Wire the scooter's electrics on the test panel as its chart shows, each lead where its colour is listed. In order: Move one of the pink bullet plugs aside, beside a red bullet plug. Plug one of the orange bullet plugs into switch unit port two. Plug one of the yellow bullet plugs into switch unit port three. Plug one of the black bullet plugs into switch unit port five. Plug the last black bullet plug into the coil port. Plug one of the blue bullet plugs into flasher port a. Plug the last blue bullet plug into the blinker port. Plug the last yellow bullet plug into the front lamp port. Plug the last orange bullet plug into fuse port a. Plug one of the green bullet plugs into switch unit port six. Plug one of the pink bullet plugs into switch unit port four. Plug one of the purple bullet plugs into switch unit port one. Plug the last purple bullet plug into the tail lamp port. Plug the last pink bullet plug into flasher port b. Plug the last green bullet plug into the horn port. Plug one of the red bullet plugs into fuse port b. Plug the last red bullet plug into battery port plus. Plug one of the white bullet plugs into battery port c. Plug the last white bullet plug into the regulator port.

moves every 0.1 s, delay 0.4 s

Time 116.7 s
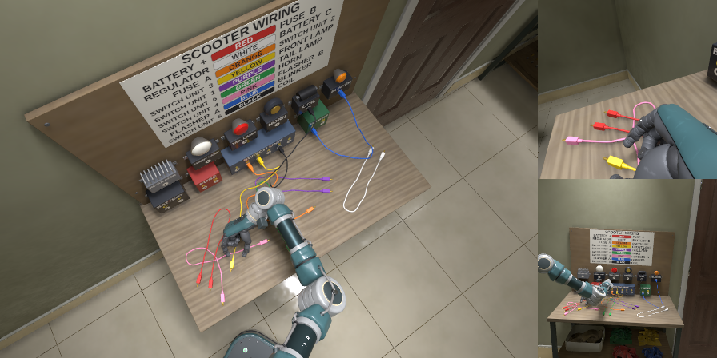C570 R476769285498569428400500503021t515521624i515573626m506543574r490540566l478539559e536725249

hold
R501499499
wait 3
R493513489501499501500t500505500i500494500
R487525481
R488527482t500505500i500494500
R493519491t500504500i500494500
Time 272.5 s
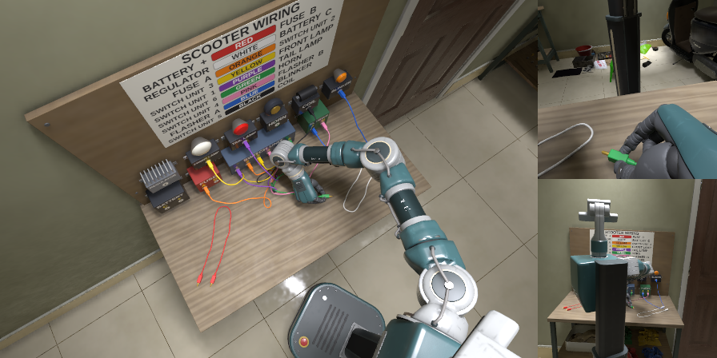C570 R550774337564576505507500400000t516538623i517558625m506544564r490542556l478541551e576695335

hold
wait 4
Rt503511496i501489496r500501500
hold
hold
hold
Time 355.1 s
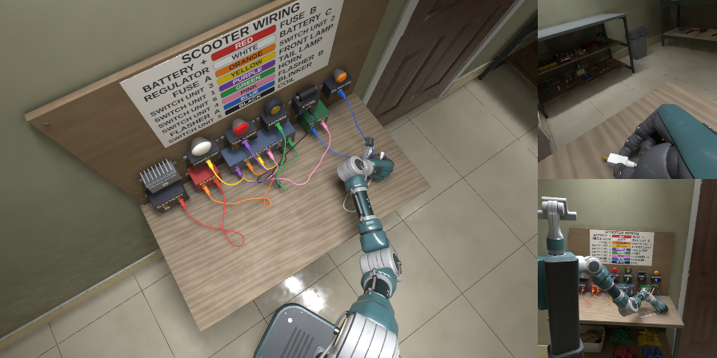C570 R608779375527570566593499463000t515535624i516556625m506543572r490540563l479539557e582738271

Rm500500497r500501497l500500498
hold
R500498497t504525490m500500497l500501498
R506494488
R513490475m500501498r499501499l500501499
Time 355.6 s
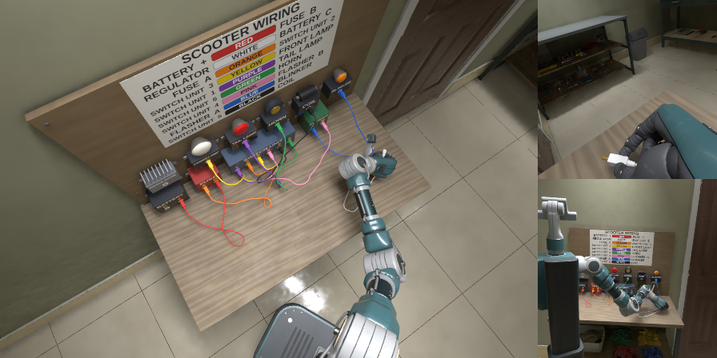C570 R608774375527570566593499463000t515535624i516556625m506544567r490540559l479540553e584738271

R516485460
R510483449500499500500e524506455
R489485449501495501500m500500499r500502499l500501500e519507452
R466490455501490503500e510508455
R451495461501487504500e503509460
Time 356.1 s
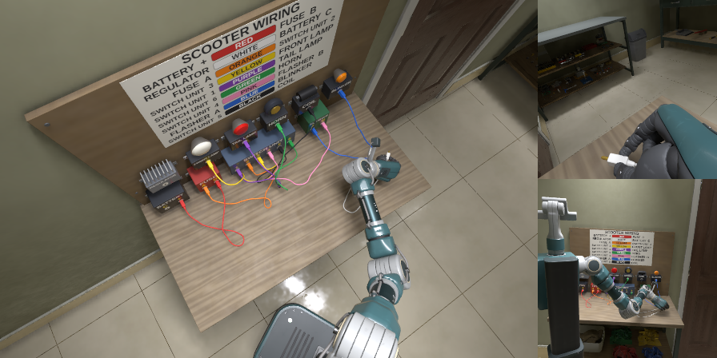C570 R612771366527570566593500463000t515535624i516556625m506545564r490541557l478541551e589739262

R445497465501486504500e500507465
R443498469501485504500e498506470
R442498471501485504500e497505475
R441499472501485504500e496504478
R441500473500485504500e495504482
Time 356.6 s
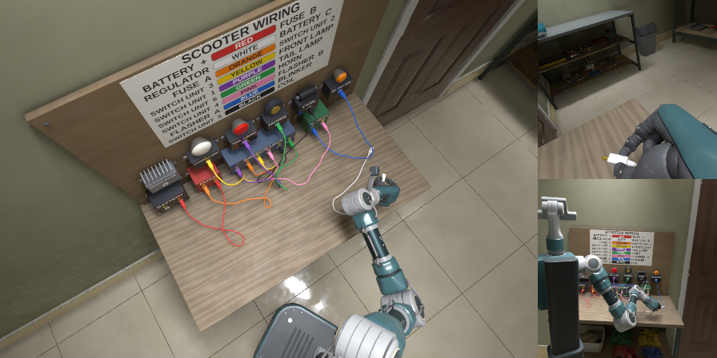C570 R593766342510570571598505481000t515535624i516556625m507545563r490543556l478542551e594743239

R441500474500484504500e494504485
R441500475500484505500e494504489
R440500475500485505500e498501497
R440500476499485505500e498501502
R441500477499485504500e499500508
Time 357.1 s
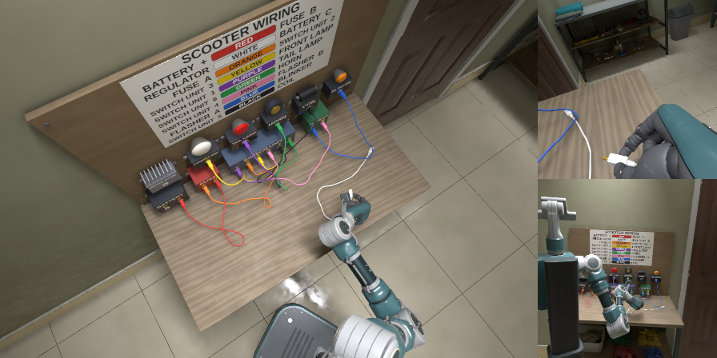C570 R563765329487570571599512507000t515535624i516556625m507545563r490543556l478542551e592746228

R441501477499485504500e494503509
R441500477499485504500e489506508
R440500478498485505500e482509507
R440500478498486504500e477511508
R439501478498488503500e471513508
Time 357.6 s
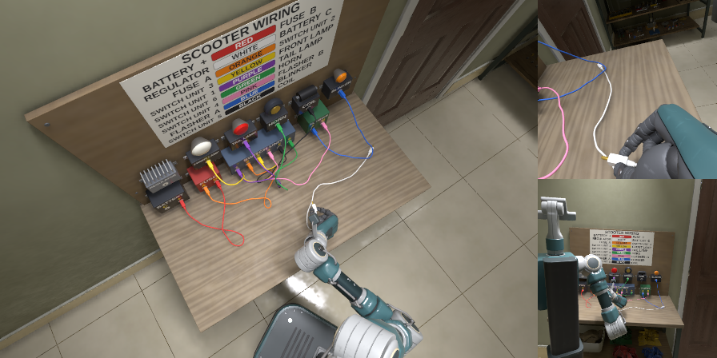C570 R532765316464569563593520531000t515535624i516556625m507545563r490543556l478542551e590747229

R439501478499493502500e462515512
R438501479t505525490i505476489e456513519
R438501480e450512518
R438501481e445510510
R438501481e442508502
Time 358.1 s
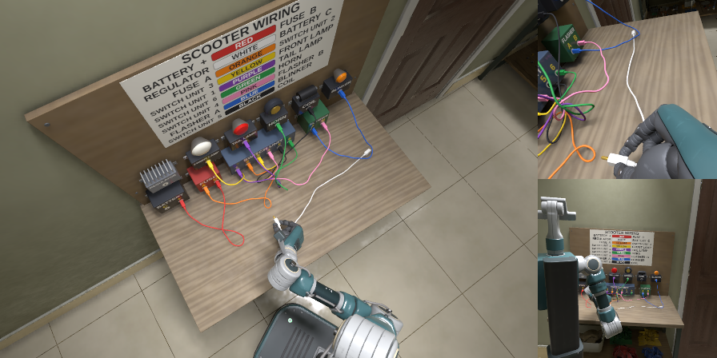C570 R501766305450568554585525547000t515535624i516556625m507545563r490543556l478542551e576753233

R437501482e441504499
R437501484e442500498
R437501486499499500500e442495499
R436501489e443491501
R436502495e445487508
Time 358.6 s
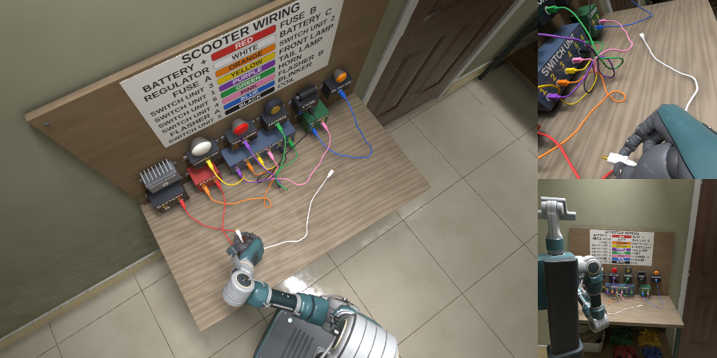C570 R472766296450568554585525547000t516536624i516557625m507545563r490543556l478542551e548758237

R439503506e449482519
R444504520e454478528
R454505536e461476534
R464506546e469475534
R477505542e478479526
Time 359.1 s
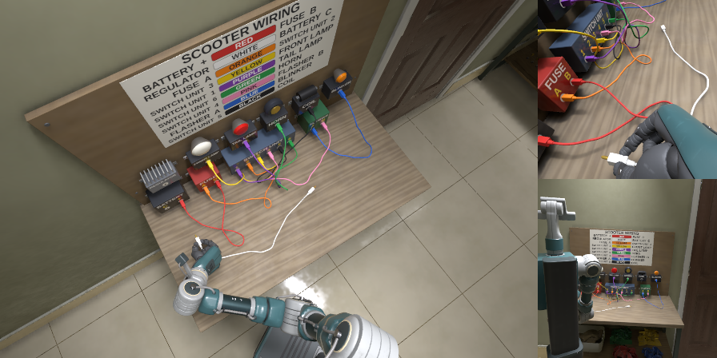C570 R437768294450568554584525547000t516536624i516557625m507545563r490543556l478542551e519752240

R485503529e485485516
R494501513
R499500504500500501500
hold
hold
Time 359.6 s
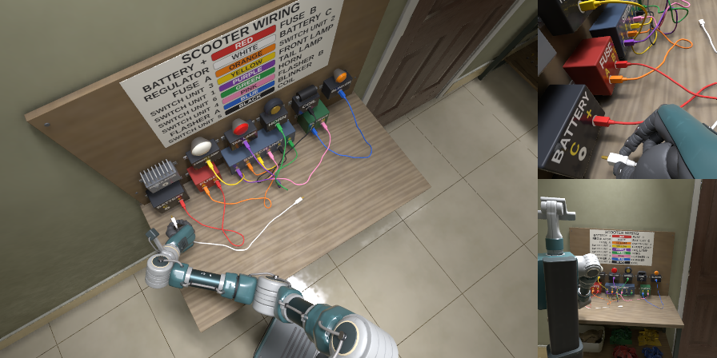C570 R422771312450568554584525547000t516536624i516557625m507545563r490543556l478542551e504741253

hold
hold
hold
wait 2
R498498502500499500500
R495496505
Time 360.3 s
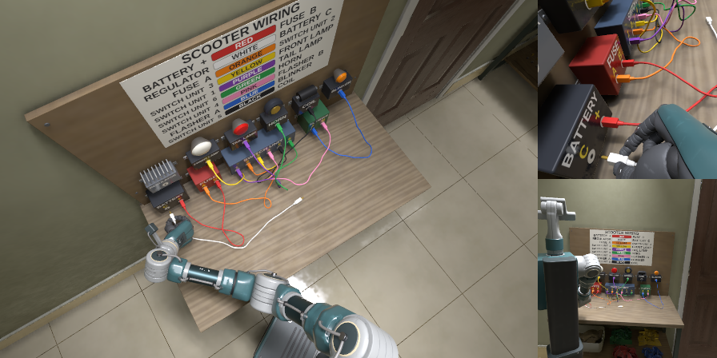C570 R422771313449568553584526547000t516536624i516557625m507545563r490543556l478542551e503741254

R496496505500499500500
hold
hold
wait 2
R499499499501500501500
R499500501502499501500
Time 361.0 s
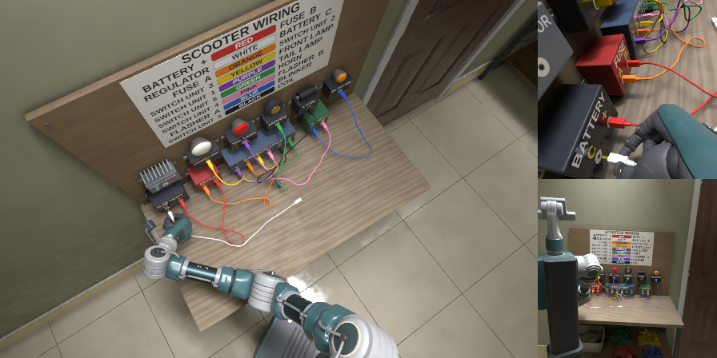C570 R420770315449568553584526549000t516536624i516557625m507545563r490543556l478542551e502740255

R498500503
R497499504
hold
R499499501
hold
R500499500
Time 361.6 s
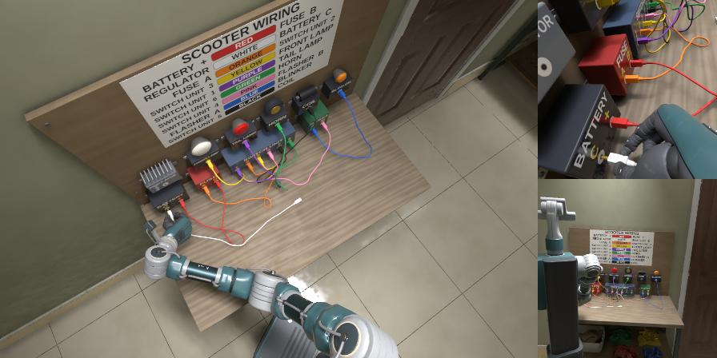C570 R419770316448567553583525550000t516536624i516557625m507545563r490543556l478542551e502739255

R499499500
R498499501500502500500
R496499503499503500500
R495499504499505500500
R494499505499505500500
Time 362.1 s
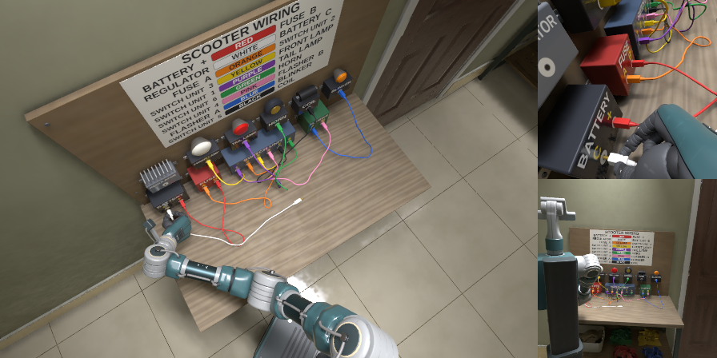C570 R419770317448567553583525550000t515536624i516557625m507545563r490543556l478542551e502739256

R496498504500504500500
hold
hold
hold
R497499504500500500500
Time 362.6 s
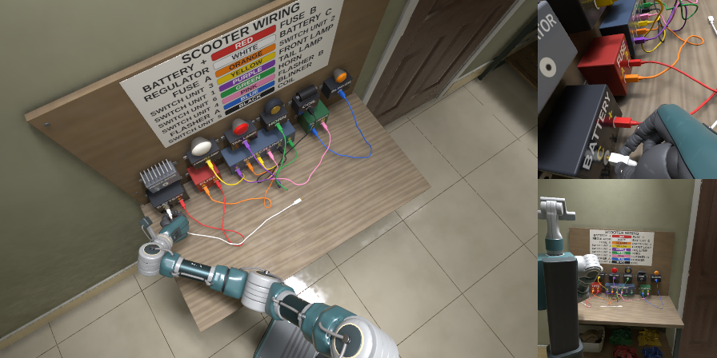C570 R418770317452568556587526543000t514537623i516557625m507545563r490543556l478542551e497735255

R497499504500501500500
R497499505500502500500
R496499505500502501500
R496499505500502501500
hold
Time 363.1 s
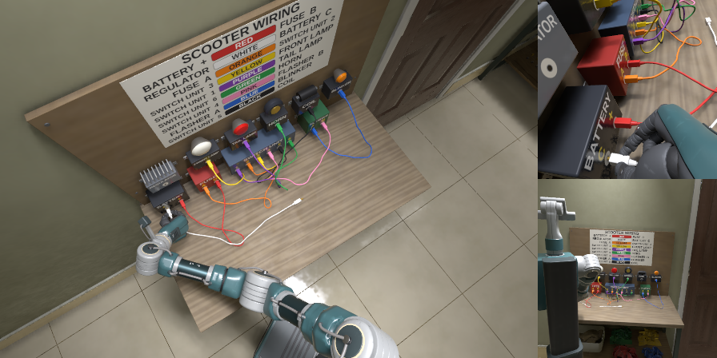C570 R418770318454569556587525542000t514537623i516557625m507545563r490543556l478542551e496735255

Rt508523491i505474488
hold
hold
hold
R497500506500500500500
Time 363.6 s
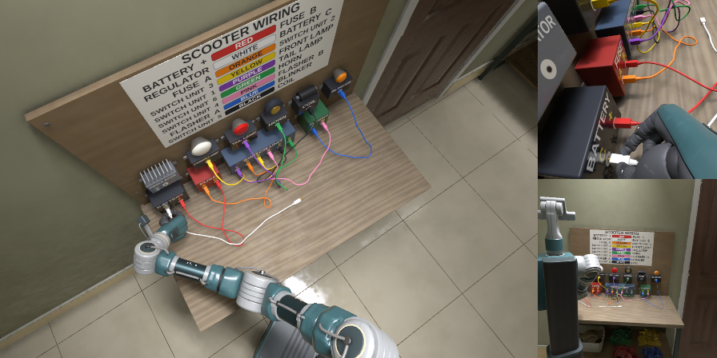C570 R418770318455569557588525539000t513537623i516557626m507545563r490543556l478542551e494733255

R496500507
R495500508t509523490
hold
R497500505501500501500
Rt504523490i505474487
hold
R497500504t504517493i504479491
R499500501500500500500t502506499i501492498
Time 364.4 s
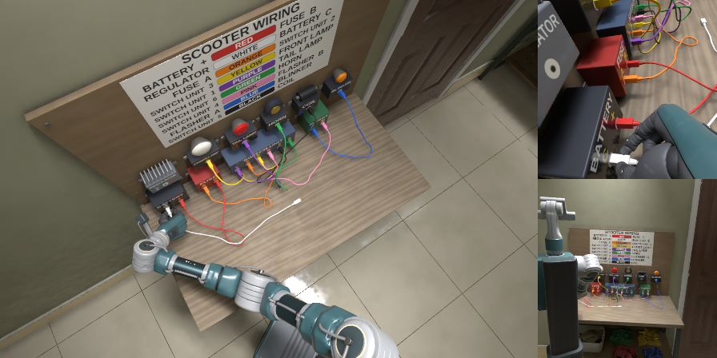C570 R418770319455569557589525539000t514537623i516558626m507545563r490543556l478542551e493732256

R501500499t501499500i500500501
R502500498t501498500i500501500
Rt501498500i500501499
Rt501498500i500502499
R502497497t501495500i499506499m500500502r500499501l500499501
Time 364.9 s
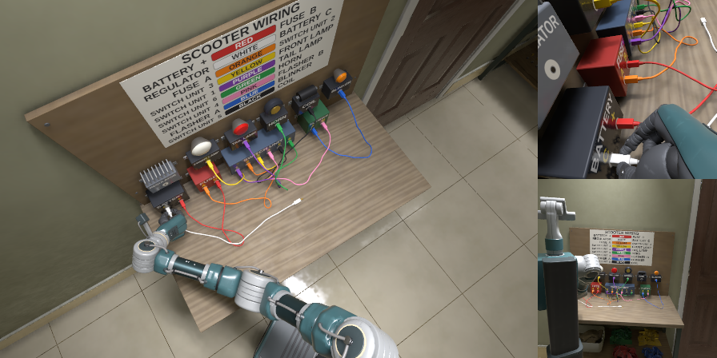C570 R418770319456569557589525539000t512537623i516559626m507545563r490543556l478542551e494733256

R508492488t501487501i499511500m500498504r500500503l500500503
R516486478t501488501i499511500m500499507r500498506l500499504
R532483469t501492501i500507500m500500504r500499503l501498506e529525491
R546484465m500500502r500497504e540530490
R556488466m500500505r500498504l500500502e547531489
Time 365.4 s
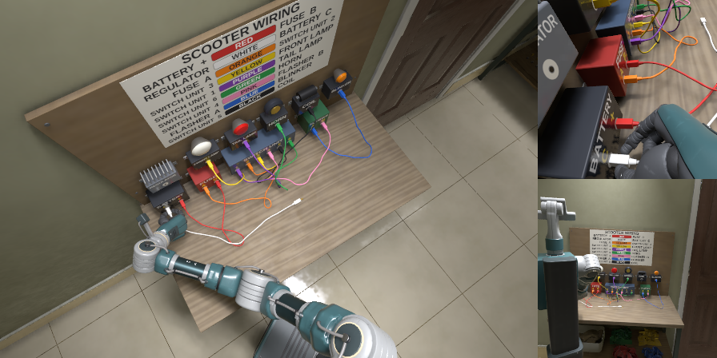C570 R419769317455569557589525539010t514529623i515565625m507544565r490542557l478541552e495735255

R559490469l500500502e548527488
R561492474e550522491
R563492479r500501501
R564492488500503499500r500501501e547516485
R565491497501506498500e540513476
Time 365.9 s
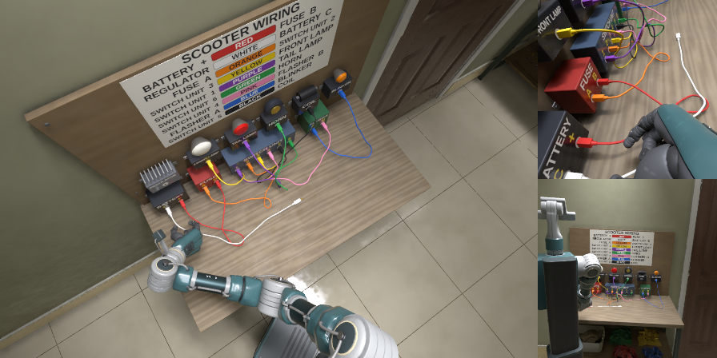C570 R438762303455569557588526539021t515521624i515572625m507543572r490539564l478540558e516749249

R564490506502512497500e528509469
R562490512502516496500e517506469
R561490518502518496500e508504474
R560490522502518495500e505502483
R559489526501519495500e501500492
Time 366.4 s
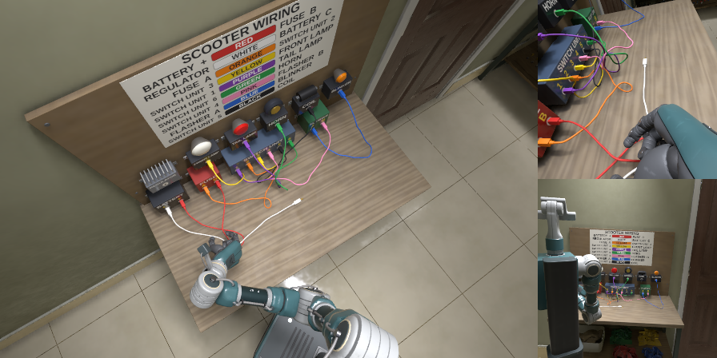C570 R470758297458569559590525535021t515521624i515573625m507543574r490540566l478540559e538757240

R558489528501519495500e498499500
R556489530501519496500e496499506
R555489531501518496500e495499513
R555488533501518496500e495498519
R555489534500518495500e495497525
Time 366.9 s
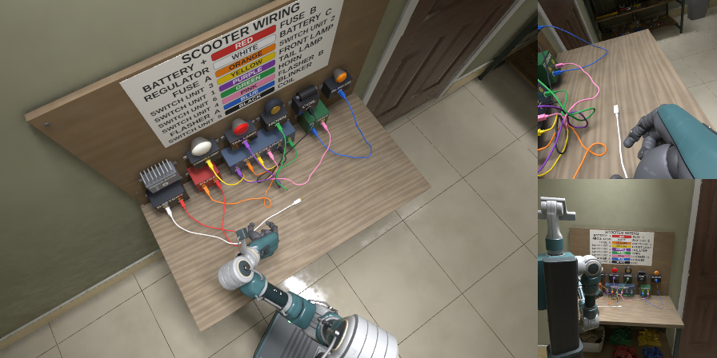C570 R501752308483570569598518507021t515521624i515573625m507543574r490540566l478540559e541758232

R554489535500519495500e495495530
R553488535500519496500e483493528
R553488536499518496500e474490529
R551489537499518496500e482488537
R550489540499518496500e496484547
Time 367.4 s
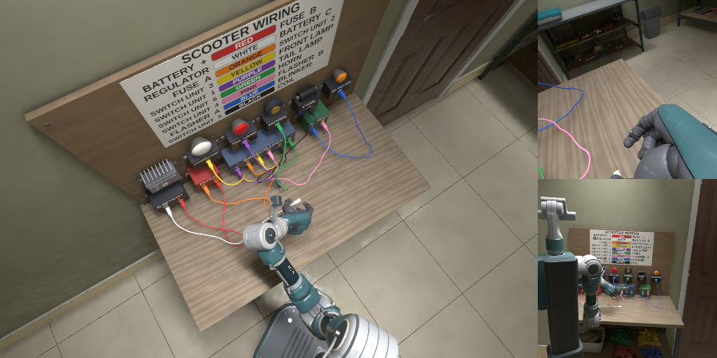C570 R530747325510570570597510476021t515521624i515573625m507543574r490540566l478540559e539756242

R550489543499518496500e490478550
R546488546498516497500e475471550
R540489546498513497500e468465549
R529489536e476469539
R519491523500503499500e491479525
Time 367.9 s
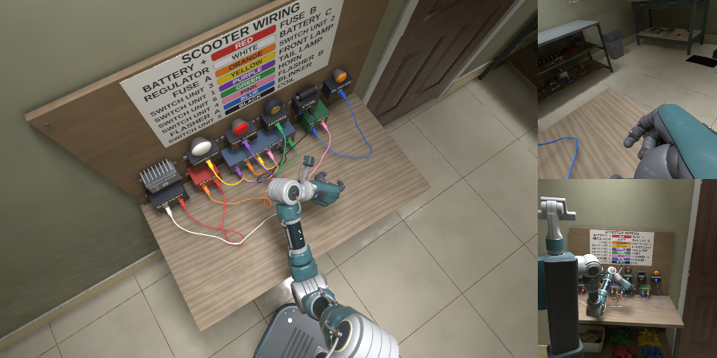C570 R560741347538570561583503444021t515521624i515573625m507543574r490540566l478540559e532749262

R509494510
R504497503501500500500
R500499499
hold
hold
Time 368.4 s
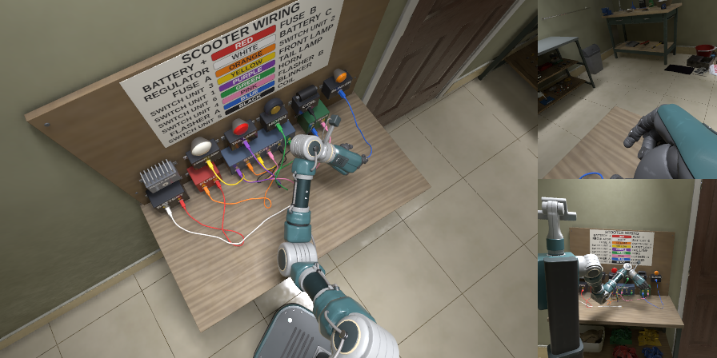C570 R574736363547570554575499434021t515521624i515573625m507543574r490540566l478540559e523737278

B503506500
B509516500
B517529500
B523540500
B528549499
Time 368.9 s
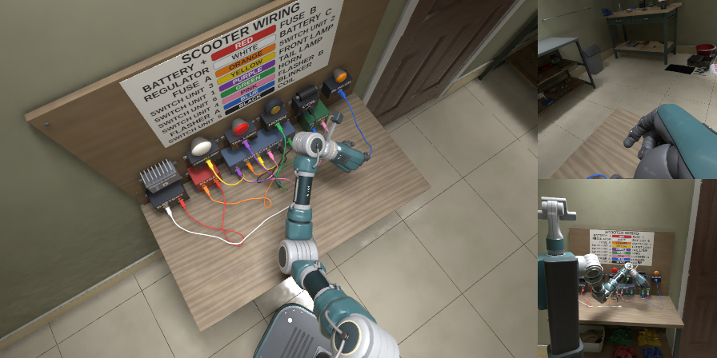C570 R573736363547570554576500435021t515521624i515573625m507543574r490540566l478540559e522737278

B531554499
B533557499
B534558500
B532556499
B529550499
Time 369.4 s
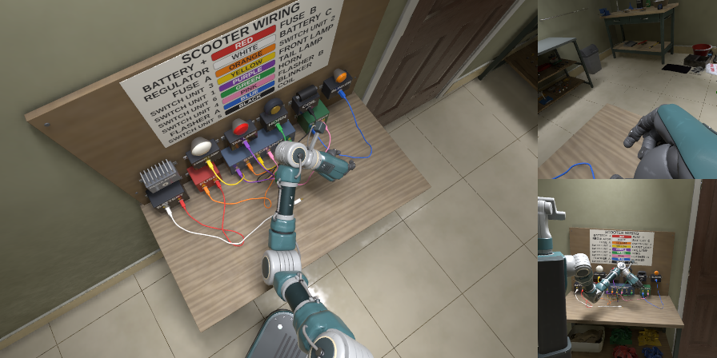C570 R556736353547570554576500435021t515521624i515573625m507543574r490540566l478540559e502737266

B524542499
B519533500
B513522500
B506510500
hold
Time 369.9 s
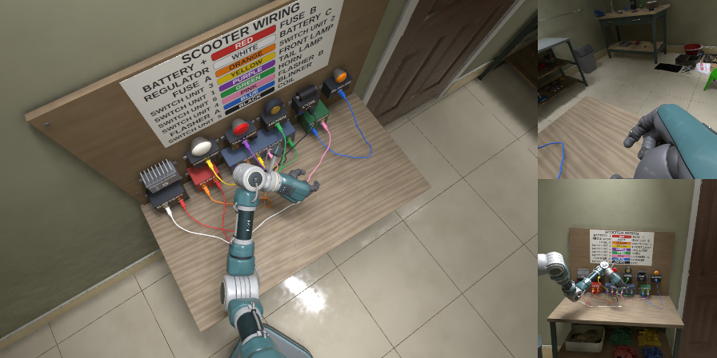C570 R528736336547570554575500434021t515521624i515573625m507543574r490540566l478540559e476737250

hold
hold
hold
hold
hold
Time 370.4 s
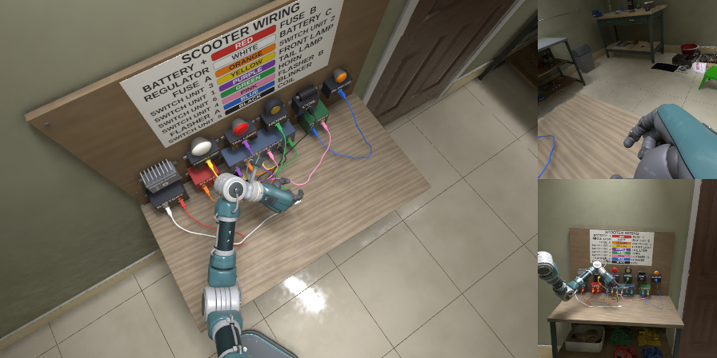C570 R521737332547570554575500434021t515521624i515573625m507543574r490540566l478540559e470737247

hold
hold
R505505491
R509513483
R514525474
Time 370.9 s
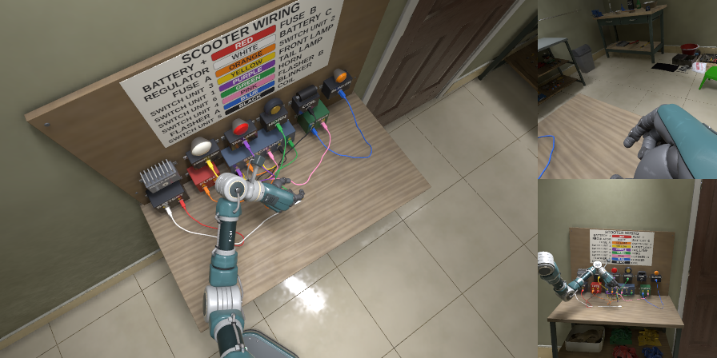C570 R521736332547570554575500434021t515521624i515573625m507543574r490540566l478540559e470737247

R518533469
R519540467
R517541471
R508543486
R498542504
